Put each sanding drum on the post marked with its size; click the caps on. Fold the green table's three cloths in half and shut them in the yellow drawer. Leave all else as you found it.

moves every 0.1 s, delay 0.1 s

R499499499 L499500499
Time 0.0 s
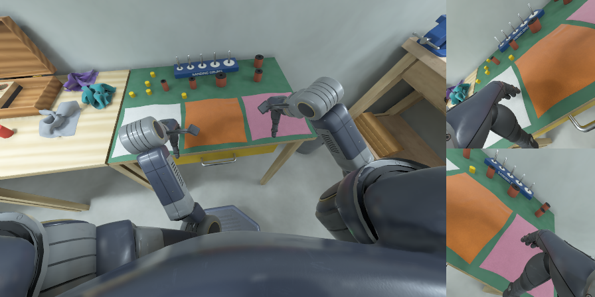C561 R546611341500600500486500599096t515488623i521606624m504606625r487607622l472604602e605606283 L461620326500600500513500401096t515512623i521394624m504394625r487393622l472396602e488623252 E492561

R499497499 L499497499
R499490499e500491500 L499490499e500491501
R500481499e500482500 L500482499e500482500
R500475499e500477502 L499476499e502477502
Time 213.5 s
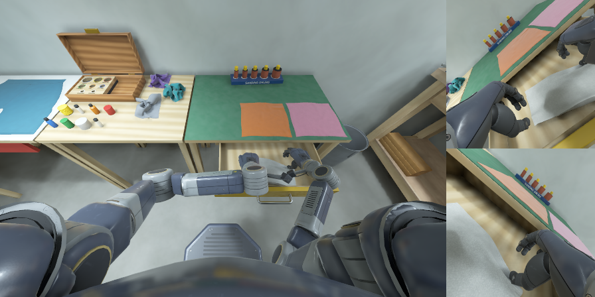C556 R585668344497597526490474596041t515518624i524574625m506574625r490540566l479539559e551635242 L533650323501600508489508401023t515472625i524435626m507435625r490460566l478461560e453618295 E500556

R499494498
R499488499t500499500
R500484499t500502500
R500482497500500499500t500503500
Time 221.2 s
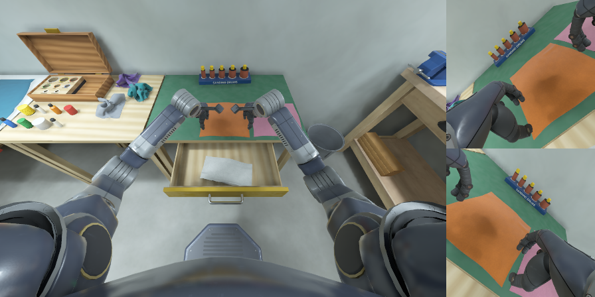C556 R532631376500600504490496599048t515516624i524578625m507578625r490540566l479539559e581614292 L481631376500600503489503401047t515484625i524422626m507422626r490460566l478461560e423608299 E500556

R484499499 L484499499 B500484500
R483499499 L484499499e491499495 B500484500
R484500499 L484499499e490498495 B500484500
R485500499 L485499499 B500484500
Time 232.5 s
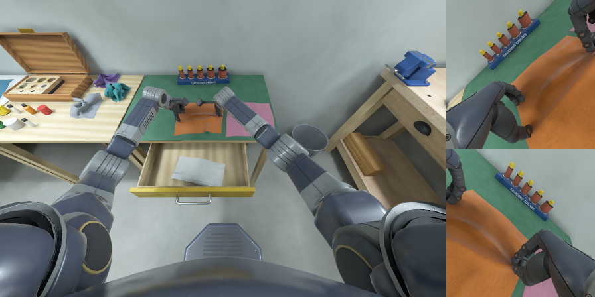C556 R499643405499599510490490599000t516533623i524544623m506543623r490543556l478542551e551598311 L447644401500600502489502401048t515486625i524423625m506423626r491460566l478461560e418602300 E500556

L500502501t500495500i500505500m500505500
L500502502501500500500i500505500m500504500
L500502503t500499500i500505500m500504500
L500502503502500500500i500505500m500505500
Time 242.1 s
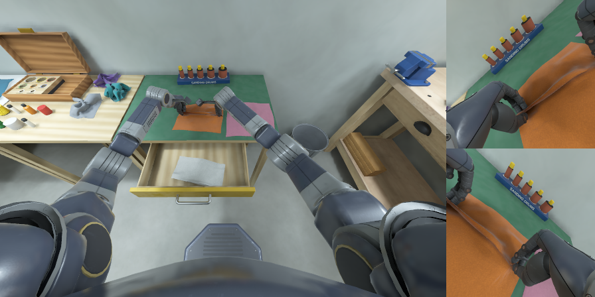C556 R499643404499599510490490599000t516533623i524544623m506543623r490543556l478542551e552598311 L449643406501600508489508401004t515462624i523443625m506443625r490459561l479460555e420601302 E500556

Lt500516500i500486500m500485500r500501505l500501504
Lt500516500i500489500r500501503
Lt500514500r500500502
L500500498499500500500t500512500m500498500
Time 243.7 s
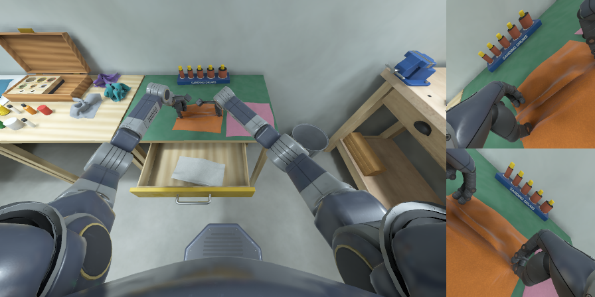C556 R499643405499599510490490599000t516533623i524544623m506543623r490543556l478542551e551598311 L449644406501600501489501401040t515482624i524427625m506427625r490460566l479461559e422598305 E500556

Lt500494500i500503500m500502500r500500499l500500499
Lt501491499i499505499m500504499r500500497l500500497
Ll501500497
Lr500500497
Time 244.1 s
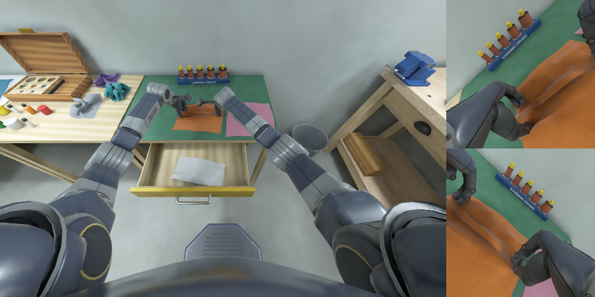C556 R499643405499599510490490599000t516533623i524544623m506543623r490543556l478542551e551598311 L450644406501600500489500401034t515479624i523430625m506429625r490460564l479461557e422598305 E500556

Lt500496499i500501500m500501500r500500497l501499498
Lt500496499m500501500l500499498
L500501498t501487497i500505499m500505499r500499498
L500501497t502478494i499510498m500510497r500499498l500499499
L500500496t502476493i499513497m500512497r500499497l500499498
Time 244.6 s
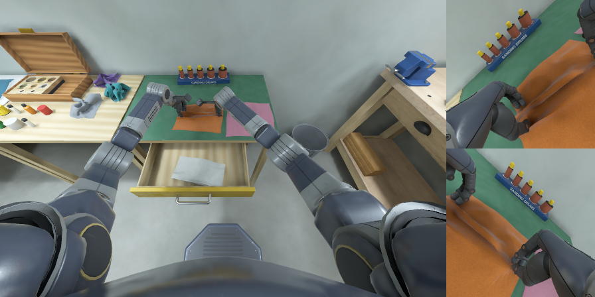C556 R499643405499599510490490599000t516533623i524544623m506543623r490543556l478542551e551598311 L449644406501600501489501401026t515473623i523432625m506432624r490460561l479460555e422598305 E500556

L500500495t502483494i499512497m500510497
L500499496t501490497i499509498m500507498r500499497l500500498
L501499496t501491497i499509498m499507498l500499498
L501499496t501490496m499507498
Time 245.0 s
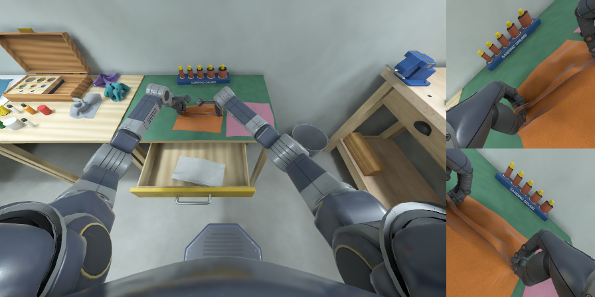C556 R499643404499599510490490599000t516533623i524544623m506543623r490543556l478542551e552598311 L449644405501600501489501401000t517455619i522441623m506441622r490458558l479459553e421599304 E500556

L501500496t501488495i499510497m499509497r499499499
L500500496t501487495i499511497m500509497
L500500495i499512496m500509497
L500500495t501486494m500509497
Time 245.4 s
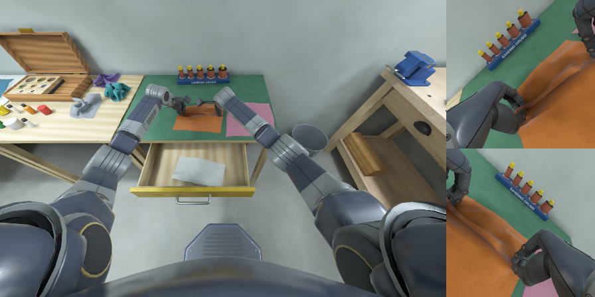C556 R499643404499599510490490599000t516533623i524544623m506543623r490543556l478542551e552598311 L449644404501600501489501401000t517456620i523441624m506443623r490457556l478458551e421600303 E500556

L501501495t501485493i498513495m500510496
L501501495
L501501495t501484493m499511495
Li499513495
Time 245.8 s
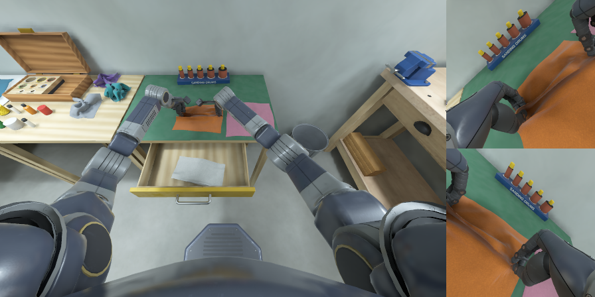C556 R499643404499599510490490599000t516533623i524544623m506543623r490543556l478542551e552598311 L449644402501600501489501401000t517456620i523442625m507444624r490457556l478458551e420601302 E500556

hold
L500501498i498514495
hold
Lt500483492
Lm500510495
hold
Li498514495
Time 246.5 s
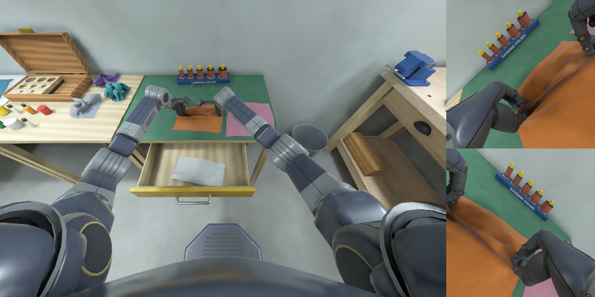C556 R499643405499599510490490599000t516533623i524544623m506543623r490543556l478542551e551598311 L449644402501600501489501401000t518456621i523443625m506445624r490457556l478458551e420601302 E500556

Li498513495
L500501500t499495498i499503498m500500499r500500502l500501501
L501501501t497520503i500484501m500481502r501503504l501501503
L502500502t497537504i500475501m500468502r500502508l501502507
L501500502t498538503i500472501l501502506
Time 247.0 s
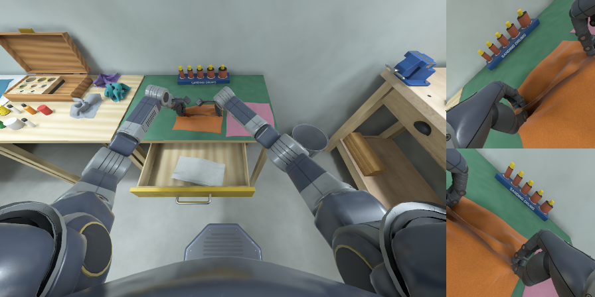C556 R499643405499599510490490599000t516533623i524544623m506543623r490543556l478542551e551598311 L449644403501600501489501401012t517464623i523438625m506436624r490459559l479459553e420601302 E500556

L501501502t499525500i500471498m500476499
L501501502t499516499i499480498m500484499r500500502l500500502
L501501502t499511498i500494499m499487499l500500502
L501500502t499510499i500504501r500500501
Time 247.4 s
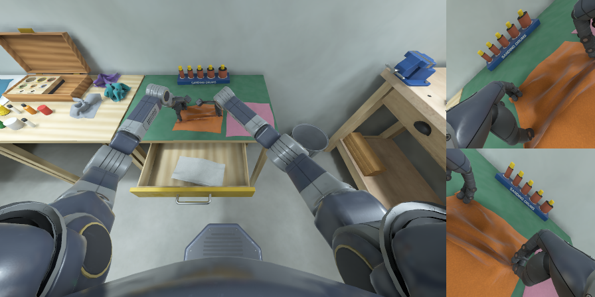C556 R499643405499599510490490599000t516533623i524544623m506543623r490543556l478542551e551598311 L450644404501600501489501401072t515493624i523405624m506409624r490460565l479461559e421600303 E500556

Li501507501m500495500
L501501502t500496501i500504501m500502501
L501501502t501485501i500505501m500508501r500500498l500500498
L501500502t501476500i499508501m500512501r500500497
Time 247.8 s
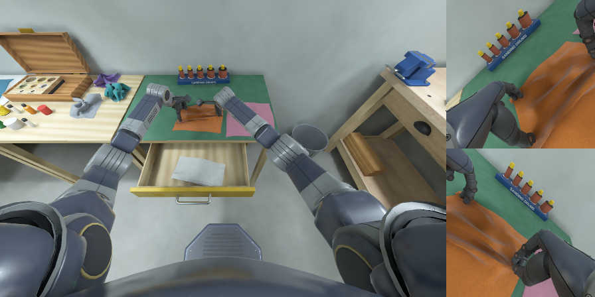C556 R499643405499599510490490599000t516533623i524544623m506543623r490543556l478542551e552598311 L450644405501600501489501401073t515498624i524411625m506408624r490460566l479461560e422599304 E500556

L501501502t501477498i499509500m500512500l501500497
L501501502t500486498m500510499r500500497l501499497
L501501501t500495499i500507499m500509499r500500497
L501501500i500506499l500500498
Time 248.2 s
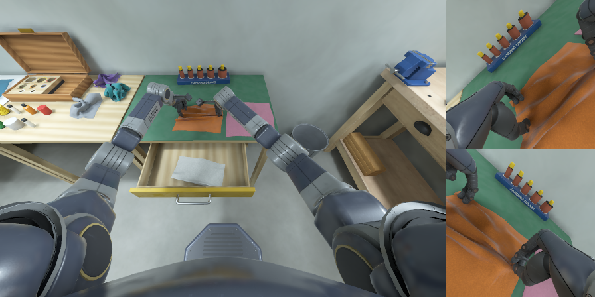C556 R499643405499599510490490599000t516533623i524544623m506543623r490543556l478542551e551598311 L450644406501600501489501401039t516473623i523419626m506420624r490460562l479460556e422598305 E500556

L501501501t500502501m500504501r500500497l500500498
L501500501t500503501l500500498
L501500501r500499499l500499499
L501500502i501502500r500499501
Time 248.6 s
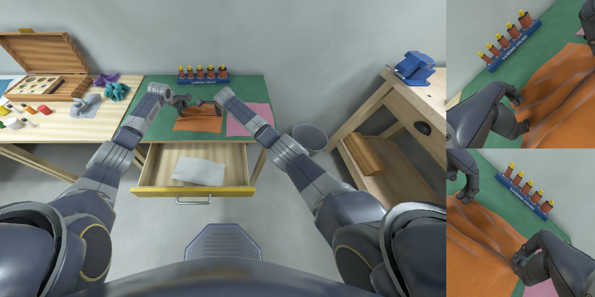C556 R499643405499599510490490599000t516533623i524544623m506543623r490543556l478542551e552598311 L450644407501600501489501401036t516475624i523424625m506425625r490460559l479460554e423598306 E500556

L501500502r500499502l500500502
L501500502r500500503
L501500502t499500500l501501503
L501500503r500500502
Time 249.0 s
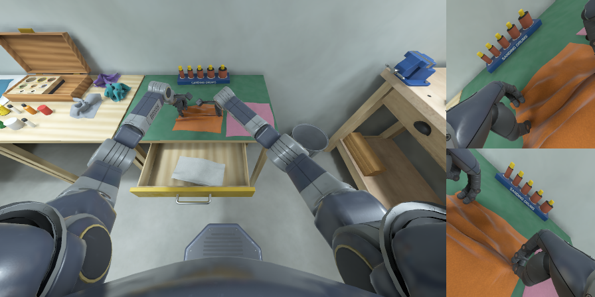C556 R499643405499599510490490599000t516533623i524544623m506543623r490543556l478542551e551598311 L450644408501600500489500401037t516478624i524426625m506426624r490459561l478460555e424597307 E500556

Lr500500502
Lt500499500l500500501
hold
hold
L501497499501500500500r500500501
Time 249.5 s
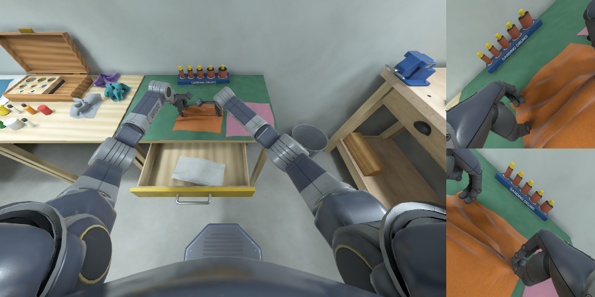C556 R499643405499599510490490599000t516533623i524544623m506543623r490543556l478542551e551598311 L450644409501600500489500401039t515480624i524426625m506426624r490459564l479460558e425596308 E500556

L501493499502500500500t500499500i500500501l500501501
L501487498502500500500t500501500r500500502l500500501
L500483497502500500500t500502500m501500500l500500501
L499481496503500500500l500500501
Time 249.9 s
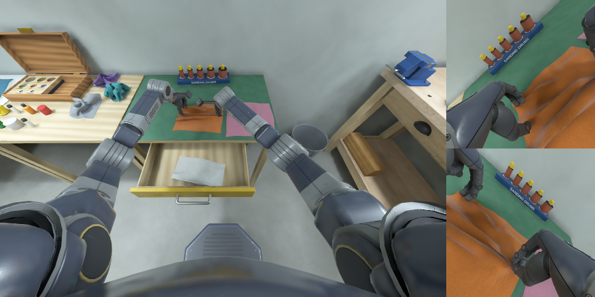C556 R499643404499599510490490599000t516533623i524544623m506543623r490543556l478542551e552598311 L451640409501600502489502401039t515479624i524426626m506425625r490459565l478461559e424596307 E500556

L500482493504500500500
L499487488504501500500e487505490
L497493482504501500500
L496495479505500500500
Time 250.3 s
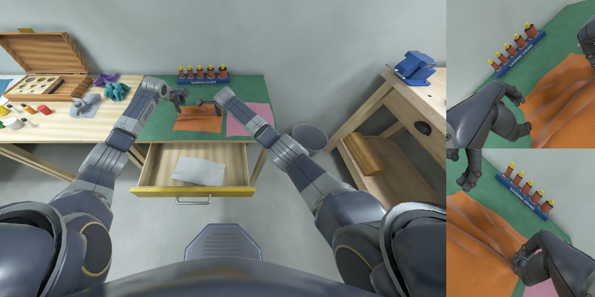C556 R499643404499599510490490599000t516533623i524544623m506543623r490543556l478542551e552598311 L449634405501600508489508401040t515480624i524426626m507425625r490459566l478461559e419598304 E500556

L497496479505500499500
L498496481504500499500
L498497484503500500500
L499498488502500500500
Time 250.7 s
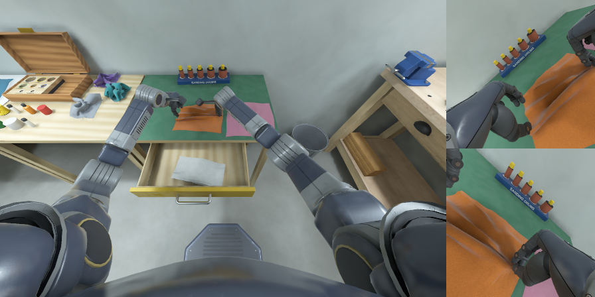C556 R499643405499599510490490599000t516533623i524544623m506543623r490543556l478542551e552598311 L448632397502599516489516402040t515481624i524426626m507425625r490459566l478461559e414605295 E500556

L500498492502500500500
hold
L500499498
hold
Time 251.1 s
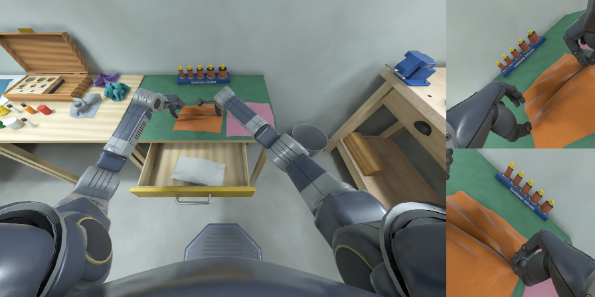C556 R499643405499599510490490599000t516533623i524544623m506543623r490543556l478542551e552598311 L448632395502598518489518402040t515481624i524426626m507425625r490459566l478461559e413608291 E500556

hold
L501499499
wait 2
L500501497
L499503494
L498505491
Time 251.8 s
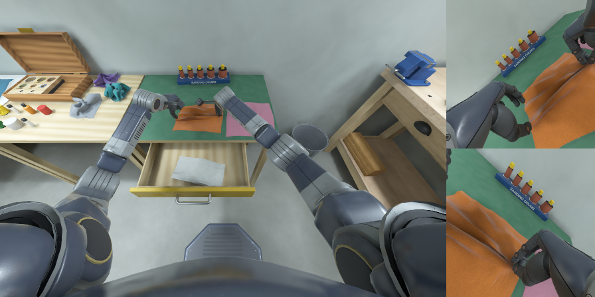C556 R499643405499599510490490599000t516533623i524544623m506543623r490543556l478542551e552598311 L447632394502598518489518402040t515481624i524426626m507425625r490459566l478461559e413608290 E500556

L498506489
L497508488
L497510487
L497510488
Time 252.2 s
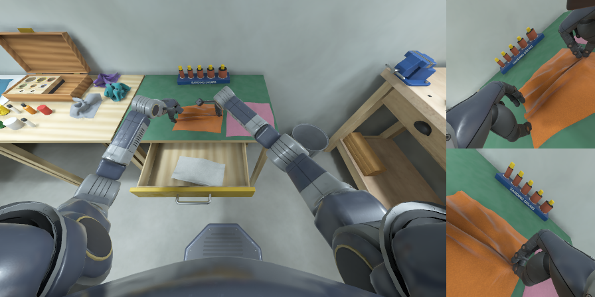C556 R499643405499599510490490599000t516533623i524544623m506543623r490543556l478542551e552598311 L446636390502598518489518402040t515481624i524426626m507425625r490459566l478461559e412611286 E500556

L498510490499500500500e498504491
L499511493
L500510496
L501508498
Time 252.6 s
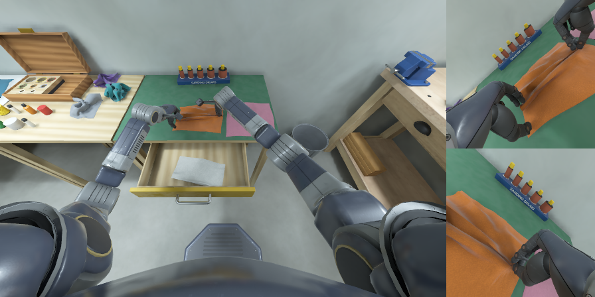C556 R499643405499599510490490599000t516533623i524544623m506543623r490543556l478542551e552598311 L445641386502599517489517402040t515481624i524426626m507425625r490459566l478461559e412614282 E500556

L501505499
L501502498
L501502496
L501502494t500501500
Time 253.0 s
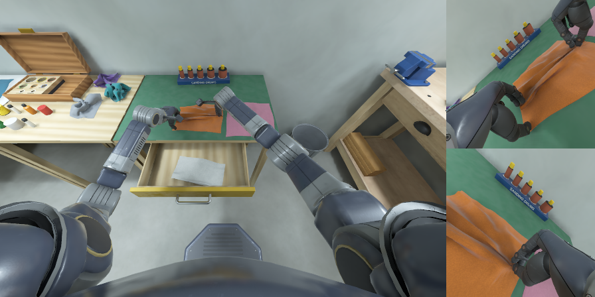C556 R499643405499599510490490599000t516533623i524544623m506543623r490543556l478542551e551598311 L445643386502599517489517402039t515479624i524426626m507425625r490459566l478461559e413615281 E500556

L502501493
L502501492t500504501
L502501491t500505501
L503501490t500506501
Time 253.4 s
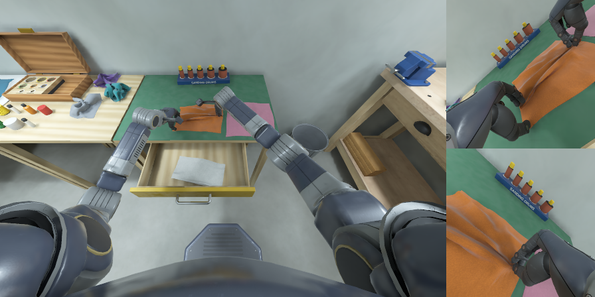C556 R499643405499599510490490599000t516533623i524544623m506543623r490543556l478542551e552598311 L445643383502598517489517402036t515476624i524426626m507425625r490459566l478461559e413617279 E500556

L503501490t501508501
L502501490
L502501491t501509501
L502501491t501509501
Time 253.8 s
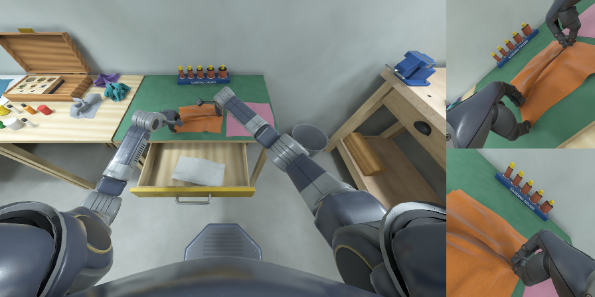C556 R499643405499599510490490599000t516533623i524544623m506543623r490543556l478542551e551598311 L445643380502598517489517402037t515477624i524426626m507425625r490459566l478461559e413619276 E500556

L502501490t501509501
L502501491t501509501
L502501493
L502501494t501509501
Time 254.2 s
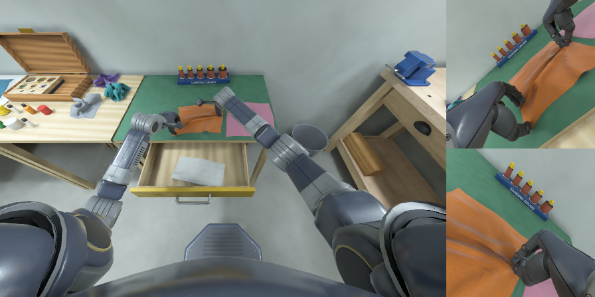C556 R499643405499599510490490599000t516533623i524544623m506543623r490543556l478542551e551598311 L446642377502598517489517402039t515480624i524426626m507425625r490459566l478461559e414620273 E500556

L501501495
L501498497
L501493498
L501489502t500506500
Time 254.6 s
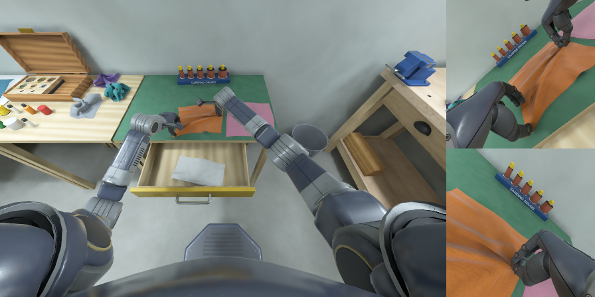C556 R499643405499599510490490599000t516533623i524544623m506543623r490543556l478542551e552598311 L446642376502599517489517402045t516485625i524426626m507425625r490459566l478461559e414621272 E500556

L502487507499500500500t499497499e493488515
L503490514497500500500t499494499
L504495521496500500500t499494499
L505497524496500501500t500496500
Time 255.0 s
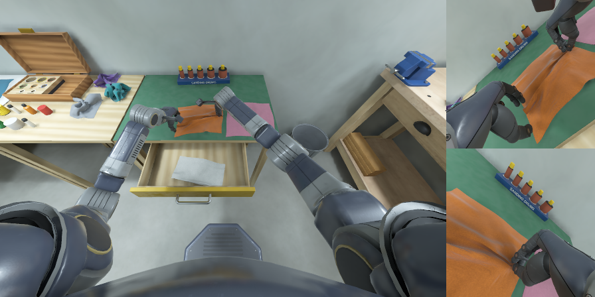C556 R499643405499599510490490599000t516533623i524544623m506543623r490543556l478542551e552598311 L447638381502599514489514402043t515484624i524426626m507425625r490459566l478461559e412616278 E500556

L505496523496500501500
L505496519496500500500
L504496516497500500500
L503497512498500501500
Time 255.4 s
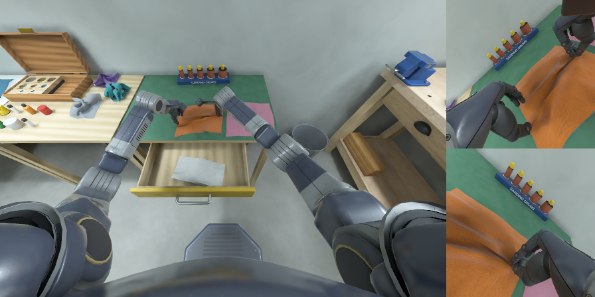C556 R499643405499599510490490599000t516533623i524544623m506543623r490543556l478542551e551598311 L449637390501600507489507401041t515481624i524426626m507425625r490459566l478461559e413609290 E500556

L503498508
L502499503500500500500
hold
hold
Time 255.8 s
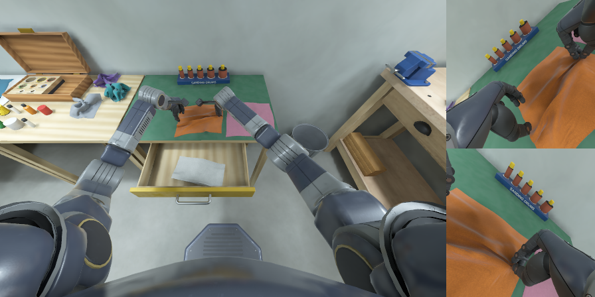C556 R499643404499599510490490599000t516533623i524544623m506543623r490543556l478542551e552598311 L450637393501600505489505401041t515481624i524426626m507425625r490459566l478461559e415605295 E500556

L501501499500500500500t500496500i500504500m500504501
L501503499i500503499m500501500
L501506499499500500500t501487497i499508498m499506498r500500498l501500498
L501508499t500497499i500502499m500502499r500501500l501500500
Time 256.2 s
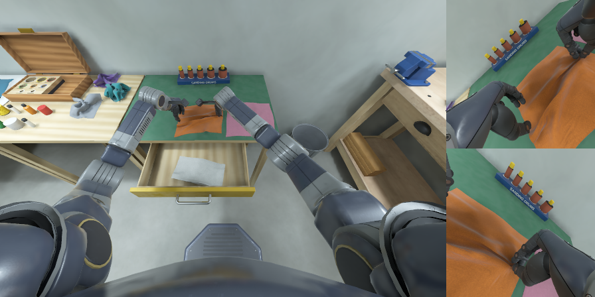C556 R499643405499599510490490599000t516533623i524544623m506543623r490543556l478542551e552598311 L450638393501600505489505401034t515477624i524429625m507427625r490459566l478461559e415606295 E500556

L502509499498500500500t500492498i500505499m500505499r500500498l501500499
L502509499t499506501i500497501m500499501r500500501l500500501
L501508499i500497501l500500501
L500507498m500498501
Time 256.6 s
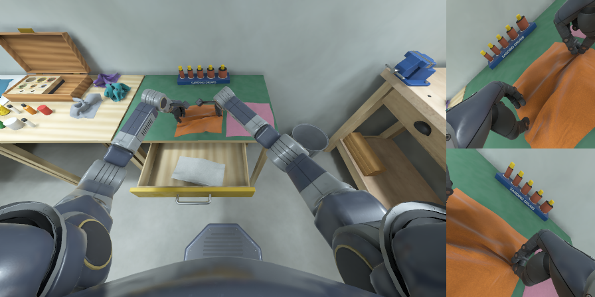C556 R499643405499599510490490599000t516533623i524544623m506543623r490543556l478542551e552598311 L450642393501600502489502401027t515473623i523432625m506431624r490460565l479461559e416606295 E500556

L501505498t500502501
L501503499
Le499497502
hold
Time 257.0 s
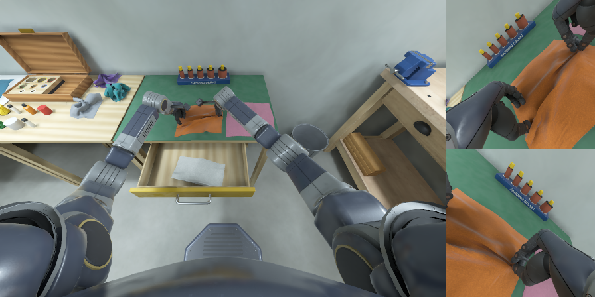C556 R499643405499599510490490599000t516533623i524544623m506543623r490543556l478542551e552598311 L450644393501600503489503401033t514477624i524429625m506429625r490459566l479461559e417607295 E500556

Lt501501500
hold
Lt501496500i500504500m500504500
Lm500505500
Li500505500m500505500
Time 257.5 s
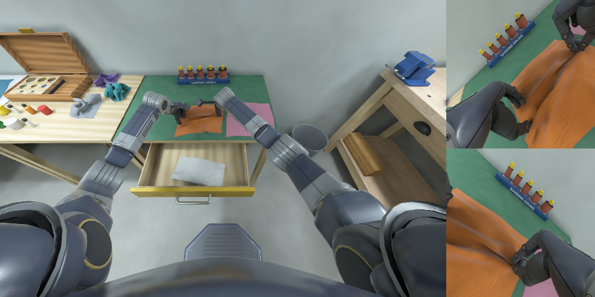C556 R499643405499599510490490599000t516533623i524544623m506543623r490543556l478542551e551598311 L450644393501600502489503401031t514477624i524431625m506431625r490459566l479461559e416607295 E500556

Lt501497500i500501500m500501500
L501502498t501488498i500504499m500504499r500500499l500500499
Lt502477494i499509498m499509497r500500497l500500497
Lt503472491i498512496m499512495
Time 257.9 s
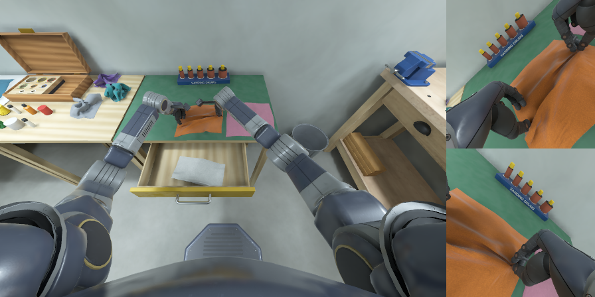C556 R499643405499599510490490599000t516533623i524544623m506543623r490543556l478542551e551598311 L450644393501600502489502401023t514473624i524436625m506436625r490459565l479461559e416607295 E500556

Lt502482494i499509498m500508497r500500497l501500497
Lt499514504i501493502m501493503r500500502l500500502
Li502490503r500500502l500500502
Lt499516505i502489503l500500503
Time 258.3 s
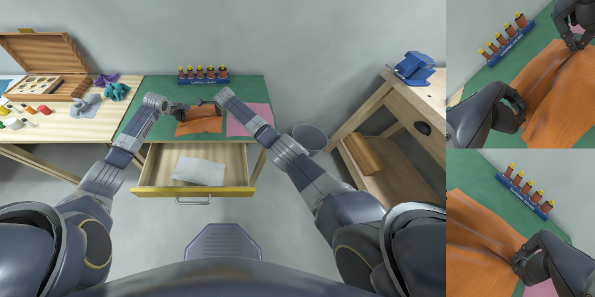C556 R499643405499599510490490599000t516533623i524544623m506543623r490543556l478542551e552598311 L450644393501600503489503401004t516460621i523441624m506441623r490460564l479461557e416607294 E500556

Li501492502m500496501r500500502
Lt500506502m500497501
L501500499t500506501i500496501m500499500
Lt500506501
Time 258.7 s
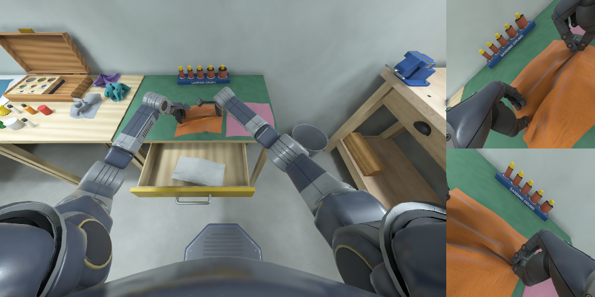C556 R499643405499599510490490599000t516533623i524544623m506543623r490543556l478542551e551598311 L450644393501600503489503401020t515468624i524433626m507435625r490460566l479461559e416607294 E500556

Lt500506501i500499500
Lt500506501
Li501500500
L500500498t500512501i500495500m500494501
L499498498t500523500i500488499m500485500
L499495498499500501500t500533498i499480499m500478500
L500493498t500540495i500476500m500475500
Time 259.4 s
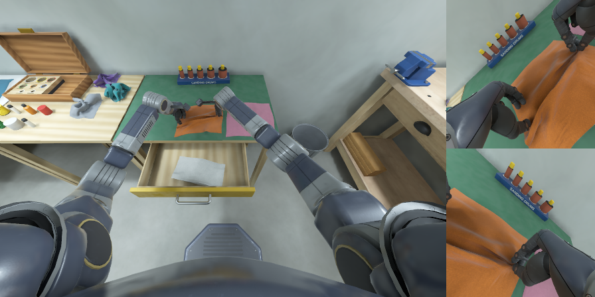C556 R499643405499599510490490599000t516533623i524544623m506543623r490543556l478542551e551598311 L450643393501600502489503401036t515479625i524427626m507429626r490460566l479461559e416607294 E500556

L501491498i500482500m500482500
L501491498t500505500
L501491498t500491503
L501493499t500488504
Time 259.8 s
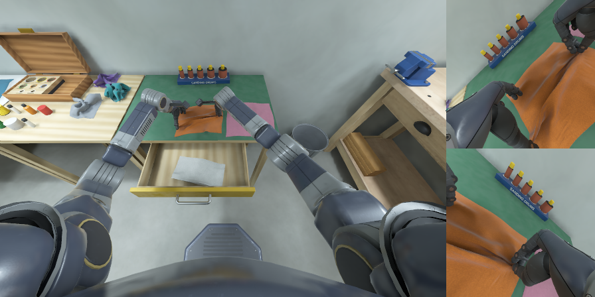C556 R499643405499599510490490599000t516533623i524544623m506543623r490543556l478542551e552598311 L450640392500600502489502401096t515516621i524403626m507404626r490460566l479461559e415606295 E500556

L500494499t500493502
L501495498499500500500
Lt500499500
L501498498
